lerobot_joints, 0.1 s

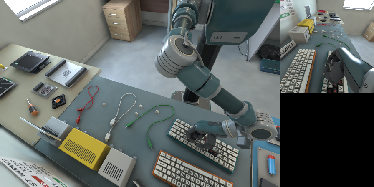R joints 94 8 -119 84 -100 107 26, 552 -78 62, 46 -27 -85, -49 -87 1, 3, tips 17 33 107, 18 58 108, 7 43 70, -10 40 63, -21 40 57. Torso joints 654. Base. Camera 726 -189 629, -55 -23 -80, -24 96 -12
{"j1.pos": 93.8, "j2.pos": 7.8, "j3.pos": -119.1, "j4.pos": 84.1, "j5.pos": -99.7, "j6.pos": 107.1, "j7.pos": 25.5, "grip.pos": 3, "thumb_x.pos": 17.2, "thumb_y.pos": 32.8, "thumb_z.pos": 106.8, "index_x.pos": 18.3, "index_y.pos": 57.6, "index_z.pos": 108.4, "middle_x.pos": 6.7, "middle_y.pos": 43.4, "middle_z.pos": 70.3, "ring_x.pos": -10.3, "ring_y.pos": 40.3, "ring_z.pos": 62.7, "little_x.pos": -21.5, "little_y.pos": 40.0, "little_z.pos": 56.8, "t1.pos": 654.3, "forward.pos": 0.0, "left.pos": 0.0, "turn_left.pos": 0.0}

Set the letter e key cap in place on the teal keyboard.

{"j1.pos": 91.8, "j2.pos": 0.1, "j3.pos": -118.0, "j4.pos": 76.7, "j5.pos": -100.5, "j6.pos": 106.1, "j7.pos": 20.6, "grip.pos": 1, "thumb_x.pos": 17.2, "thumb_y.pos": 34.2, "thumb_z.pos": 106.0, "index_x.pos": 18.4, "index_y.pos": 55.7, "index_z.pos": 107.5, "middle_x.pos": 6.6, "middle_y.pos": 43.4, "middle_z.pos": 70.7, "ring_x.pos": -10.0, "ring_y.pos": 40.2, "ring_z.pos": 62.8, "little_x.pos": -21.0, "little_y.pos": 39.9, "little_z.pos": 57.2, "t1.pos": 654.3, "forward.pos": 0.0, "left.pos": 0.0, "turn_left.pos": 0.0}
